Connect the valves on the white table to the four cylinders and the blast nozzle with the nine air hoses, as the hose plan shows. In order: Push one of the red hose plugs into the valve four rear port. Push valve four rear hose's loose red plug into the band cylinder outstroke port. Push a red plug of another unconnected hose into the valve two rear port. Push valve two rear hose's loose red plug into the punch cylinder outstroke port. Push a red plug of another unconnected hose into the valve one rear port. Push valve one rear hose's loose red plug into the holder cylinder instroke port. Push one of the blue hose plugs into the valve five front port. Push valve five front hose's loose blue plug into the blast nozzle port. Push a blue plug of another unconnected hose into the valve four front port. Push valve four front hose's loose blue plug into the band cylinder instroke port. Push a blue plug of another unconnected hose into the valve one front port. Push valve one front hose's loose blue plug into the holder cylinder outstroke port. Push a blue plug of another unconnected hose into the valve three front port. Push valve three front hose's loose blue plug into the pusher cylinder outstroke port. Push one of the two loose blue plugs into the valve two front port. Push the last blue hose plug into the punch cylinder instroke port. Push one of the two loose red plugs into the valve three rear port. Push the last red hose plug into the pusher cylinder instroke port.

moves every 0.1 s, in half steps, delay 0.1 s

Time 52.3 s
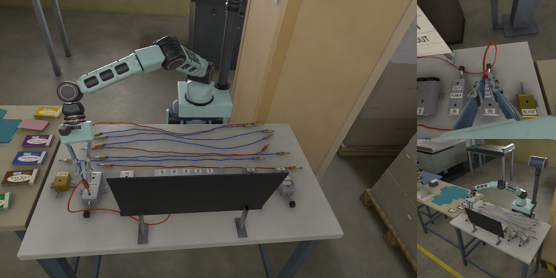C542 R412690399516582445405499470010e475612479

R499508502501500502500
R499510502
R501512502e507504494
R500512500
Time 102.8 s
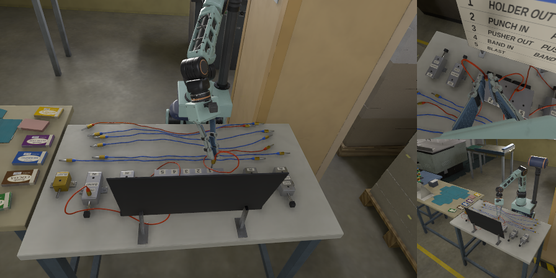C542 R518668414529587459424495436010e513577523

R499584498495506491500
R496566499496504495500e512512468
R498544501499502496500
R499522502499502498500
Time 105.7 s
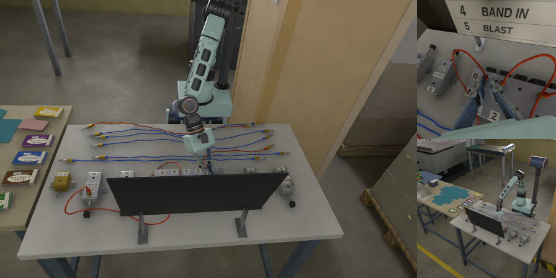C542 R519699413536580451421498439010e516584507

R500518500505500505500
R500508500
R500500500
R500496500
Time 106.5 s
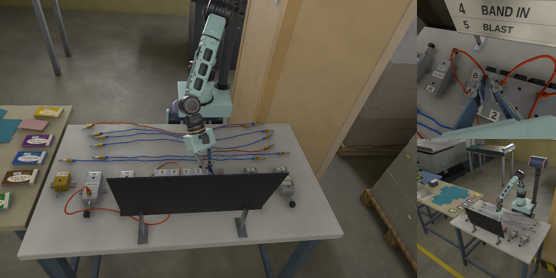C542 R519699413534582453421498439010e516583508

hold
hold
R499496504
R493480512
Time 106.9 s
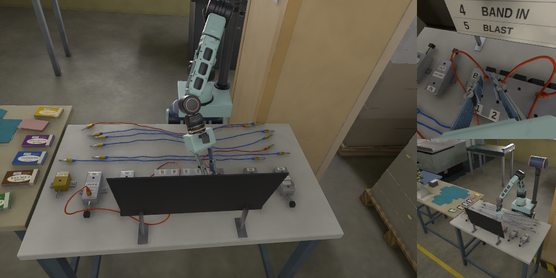C542 R519699413534582453421498439024e516583508

R486462523502500499516
R482444532504502499500
R487436535510506499500
R504434534521512500500
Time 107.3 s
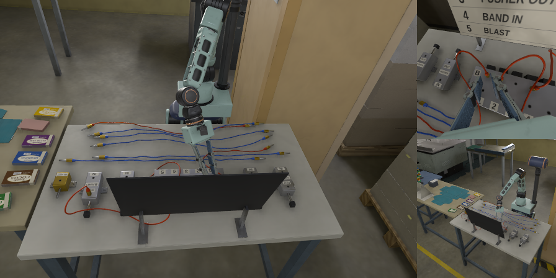C542 R516691418534582454420499440029e513579516

R519438530529516500500
R526444526531518499500
R528452525531520499500
R530458525532520501500
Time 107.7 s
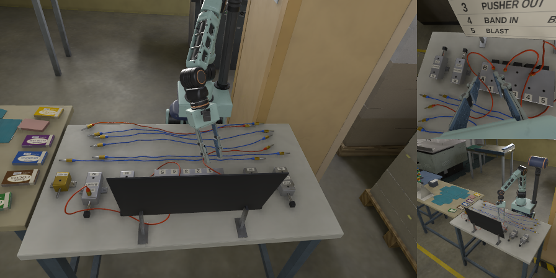C542 R519677424530589466414510450040e512576526

R537466527534518501500
R545478533533518499500e528506488
R551490540531520499500e528506490
R556496544531518499500
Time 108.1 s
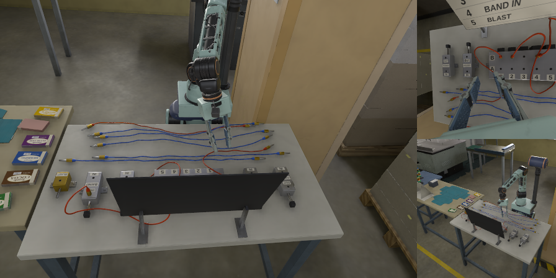C542 R527670430526595484408519466040e515577526

R556500544531518499500
R558502542530518498500
R558500544532518497500
R556500544531518499500
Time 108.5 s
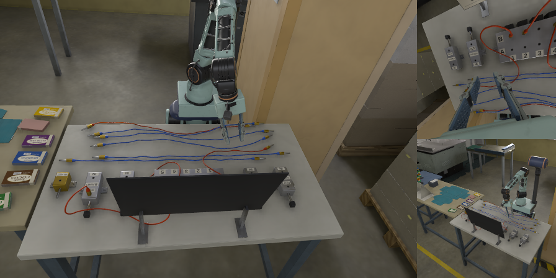C542 R539669440525597502404525486040e521578523

R558500542531518499500
R558500544531520499500
R556500542530520498500
R556500544530518498500
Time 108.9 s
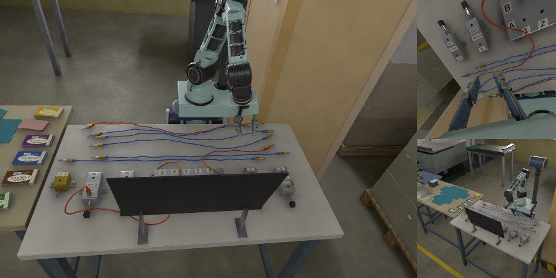C542 R552669449527594521404526506040e526581520

R556502542531518499518e532516482
R553508539531518499500e534518480
R547520534530518498500e530520475
R537534529530518498500
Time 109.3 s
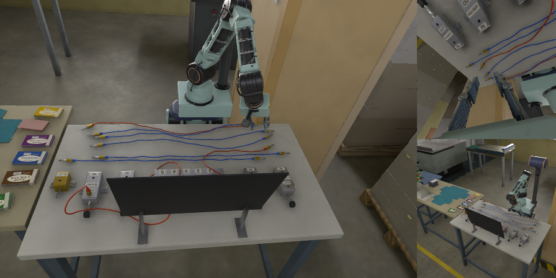C542 R563669457531588535406524523043e533584516

R530548525531520499500
R526558520531520499500
R524562518530520498500
R523564516530518498500
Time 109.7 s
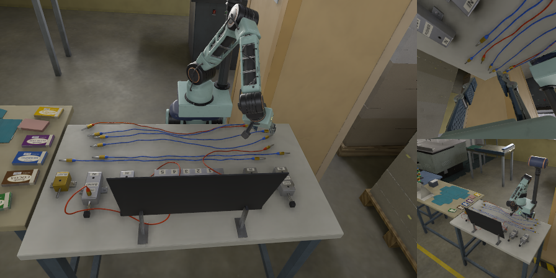C542 R571680464539576551411516544058e539590508

R521566517531518499500
R516564512527518501500
R510556507523516500500e521544459
R505546505516510499500e519540465
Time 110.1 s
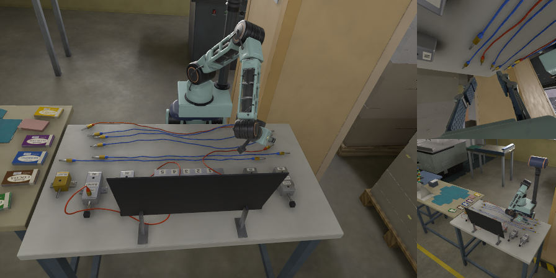C542 R576694467547563561419505558058e544599497

R502532501510506499500
R500514500504504499500
R500504500
hold
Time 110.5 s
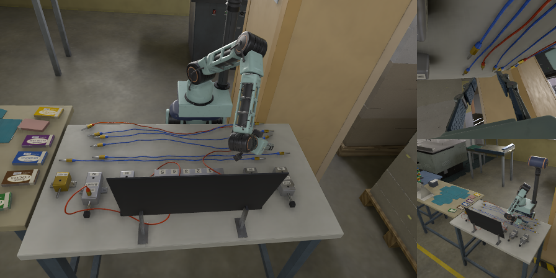C542 R577701468551557564422500563058e547606491

hold
R504504505500506500464
R508510512501514502500
R511514518501522502500
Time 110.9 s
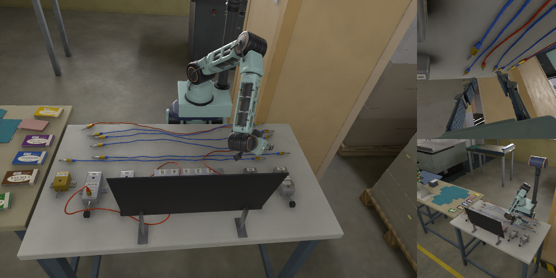C542 R577701468553557563423500564057e547605492

R512518520500526500500
R512520520498526501500
R511524518498524501500
R510528512500516500500
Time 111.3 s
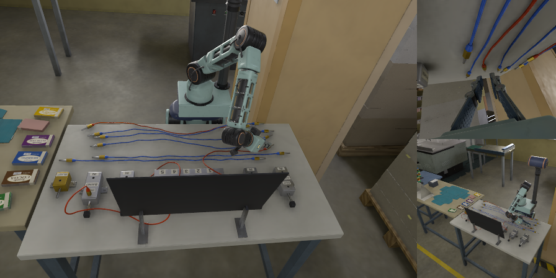C542 R580705473563558553436499577022e546601496

R504532505
R500528500500502500500
R499522498e512514492
R500518500
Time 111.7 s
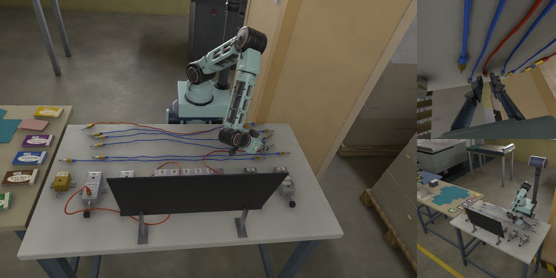C542 R581711474567557548442500581022e547603495

R502516499
hold
R500506500
R500506500499500502490
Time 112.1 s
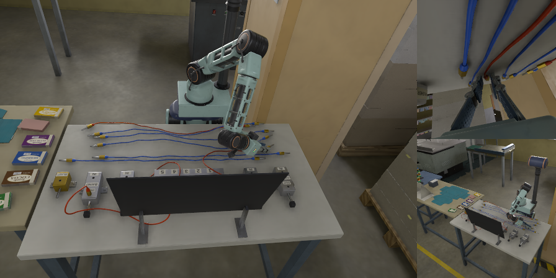C542 R581714474567557548442500582022e548605493

R500506500499500502490
R500506500501500502490
R499506498500500500486
hold
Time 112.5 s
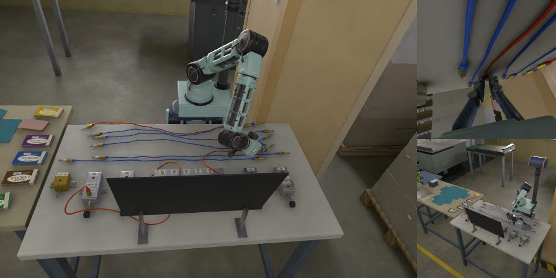C542 R581714474567557548442499582012e548605493

R500504500499500502500
hold
hold
R499502498
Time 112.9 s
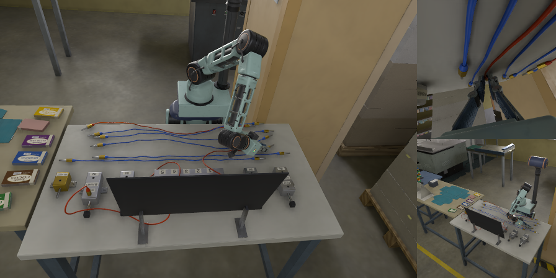C542 R581714474567557548442500582010e548605494

R499486498497500503500
R498464499493498506500
R498442499486494510500
R496432493481492514500
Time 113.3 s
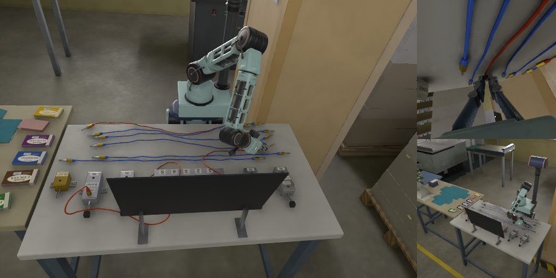C542 R581710474565560546442500581010e547601497

R494430487478492519500
R492432486475492522500e474448578
R494434485473490522500e472456577
R493434483473490522500e465462568
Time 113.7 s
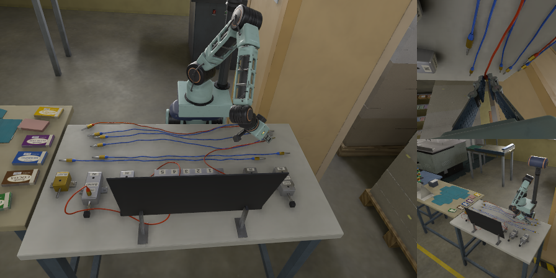C542 R579696471553575539437505577010e541588513

R491436482473490522500
R493436483473490520500
R494436485473490520500
R491436484475490522500
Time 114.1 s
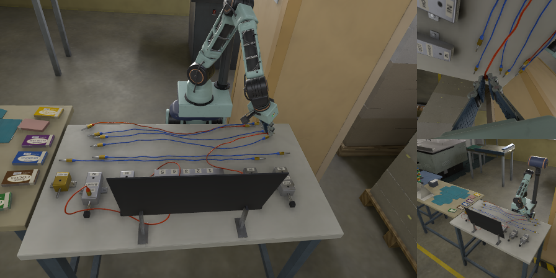C542 R578681468537589525430510571010e533580527

R491436482475490522500
R493436483473490522500
R490442480473490522500
R488450472473490522500
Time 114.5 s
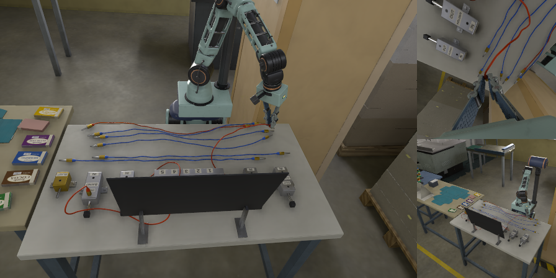C542 R576667464520598508423511563010e524577535

R482468459473490522500
R477484448473490522500
R472496439473490522500
R473500435473490520500e524504506
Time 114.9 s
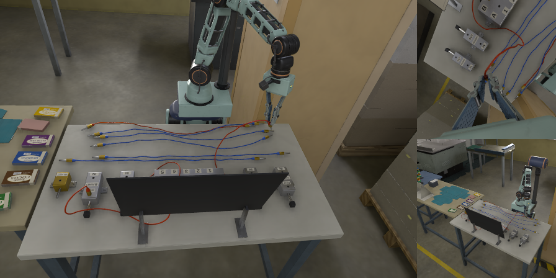C542 R573659457506599491417510556010e523576537

R474502437471490521500
R475508441471492523500
R477522448471492523500
R482542457473490520500
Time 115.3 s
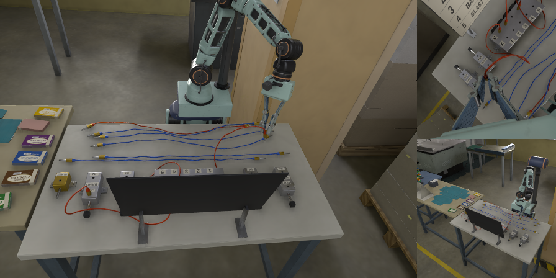C542 R566660442489594469412506547010e529578538

R486566473476490517500
R491586484480494516500
R496592493485496513500
R499584498490496507500
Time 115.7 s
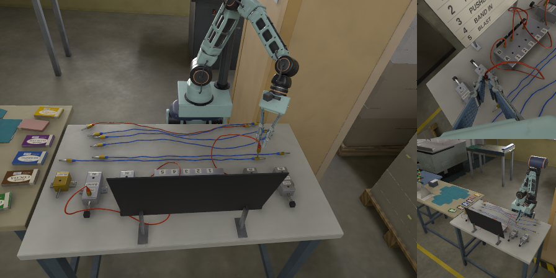C542 R563672435479585452409500541010e537580540

R499566502495498504500
R499546502
R501526502500500500500
hold
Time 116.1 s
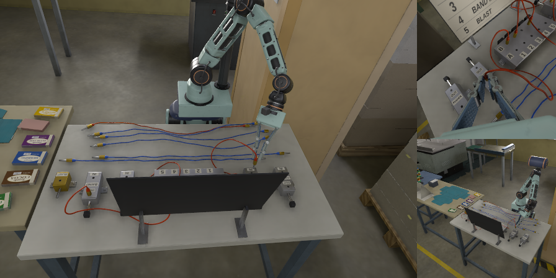C542 R563687435476581447408498539010e547585540

hold
hold
R499504498501498502500
R499508498
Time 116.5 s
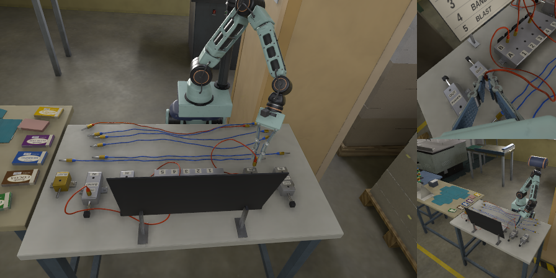C542 R563688435476581447408499539010e548585540

R499510496501500504500
R499510498501500504500
R499512498
R500512500
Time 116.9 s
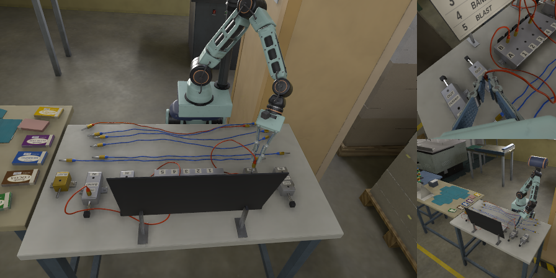C542 R562690434475581447408496538010e550586539

R500512500
R500512500
R500516500
R500520500
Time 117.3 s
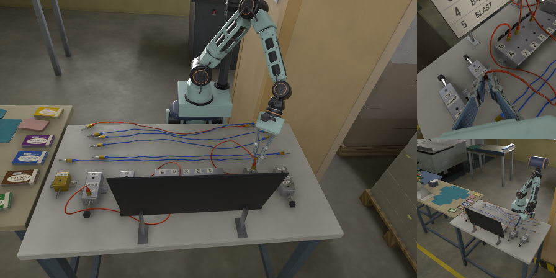C542 R562693434475581447408496538010e552587539

R500520500
R501524502
R501528502
R501528502
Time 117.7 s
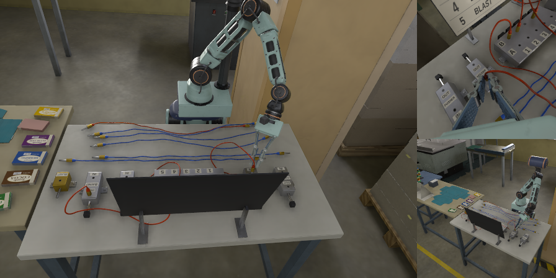C542 R562696434475581447408496538010e554589538

R500530500
R500528500
R500524500
hold
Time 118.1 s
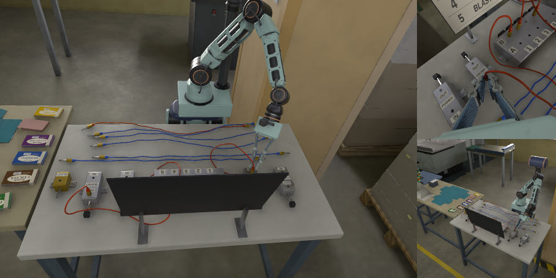C542 R562699434474580446408496538010e557590538

R500510500
R500504500
R500500500
R500494500
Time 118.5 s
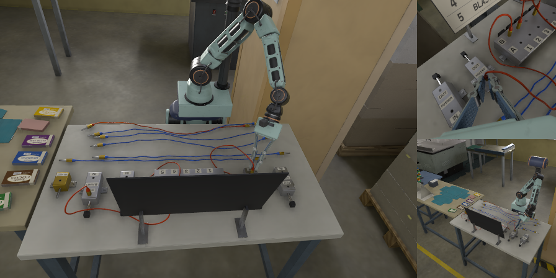C542 R562699434475580446408496538010e556590538

hold
hold
R500500500
hold
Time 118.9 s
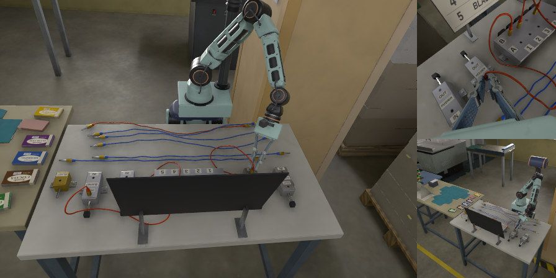C542 R562699434475581447408496538010e555590537

hold
hold
R501500502500500500513
hold
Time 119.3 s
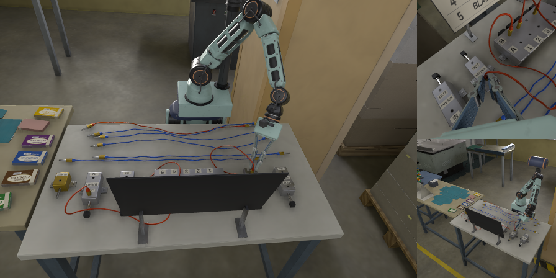C542 R562699434475581447408496538010e556590537

hold
hold
R501494504
R506476513498500501500
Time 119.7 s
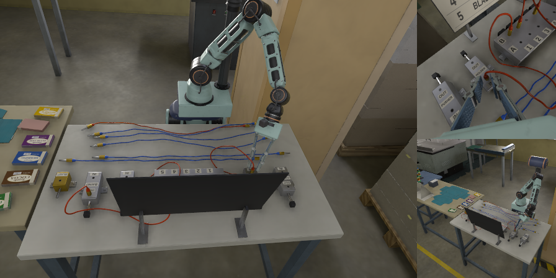C542 R563699434475581447408496538024e556590537

R511456524500500500516
R514442535503502497500
R514438535506506492500
R508444529512512484500
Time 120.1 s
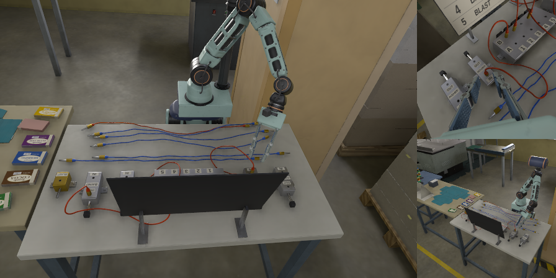C542 R565689440476582448408498539040e549586542

R502452520518516476500
R498462513520518474500
R497468511520518474500
R500470508520516474500
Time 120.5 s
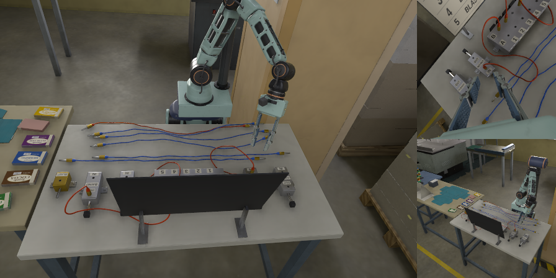C542 R565679444486591461414508550040e535579540

R498468509520516474500
R496468509520518474500
R498472513518518474500
R496476516520516474500
